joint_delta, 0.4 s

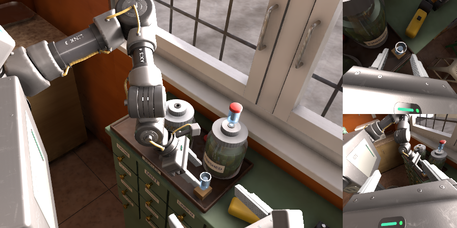R joints 69 68 -26 124 -53 51 -88, 378 -227 383, -7 94 -32, 100 7 0, 110. L joints 109 9 -113 125 -58 -34 -8, 503 10 106, 55 -31 -77, -50 -87 -1, 59. Torso joints 735. Camera 214 -415 803, 31 66 -69, 92 -39 5

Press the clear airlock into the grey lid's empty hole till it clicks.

R499501501501501500501500 L442495490425540481416500
